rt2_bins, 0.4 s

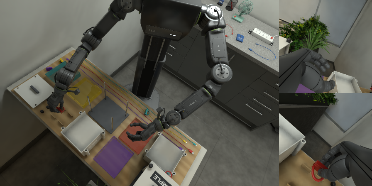R 555 -471 136, 8 -1 -100, 88 -47 8, 8, tips 13 29 105, 20 49 106, 6 49 105, -8 34 51, -18 33 47. L 634 -78 261, -16 -89 -42, -98 18 0, 28, tips 13 -19 104, 20 -59 105, 5 -60 105, -9 -34 55, -18 -33 50. Base. Camera 887 -103 1010, -52 4 -85, -14 98 14

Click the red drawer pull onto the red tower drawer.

0 124 189 180 129 129 128 255 128 128 128 128 127 128 128 128 128 128 128 128 128 128 128 128 128 128 128 128 128 165 128 128 128 128 128 128 128 128 128 128 128 128 128 128 128 128 128 128
